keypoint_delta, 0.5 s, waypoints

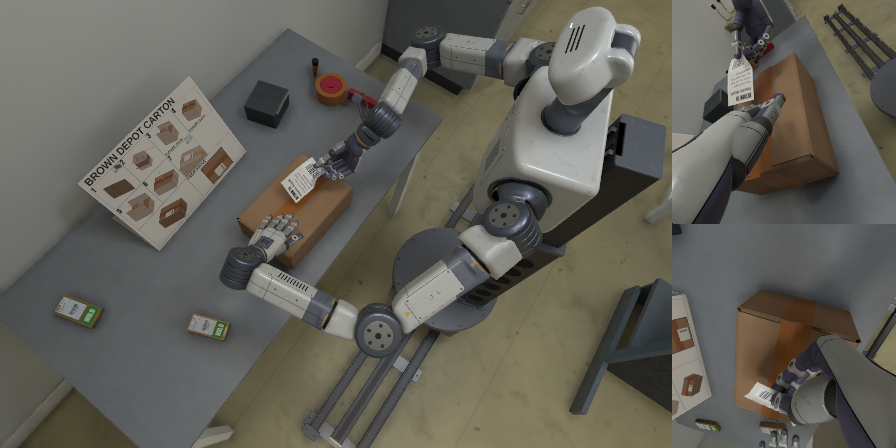R -17 1025 617, -89 21 -40, 16 98 14, 0, tips 15 40 124, 20 50 125, 5 51 125, -13 47 122, -27 49 109. L -121 1076 376, 2 100 5, -39 5 -92, 28, tips 56 -104 74, 26 -140 101, 4 -154 102, -17 -144 99, -40 -123 85. Base. Camera 1227, 3 92 40, 100 -3 0

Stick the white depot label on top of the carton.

R480527469532523456533522460t502511496i500492497m500496498r500499500l500500500 L500500500498500496502500504t500500500i501497495m500500500r500498497l500500500 B500500500
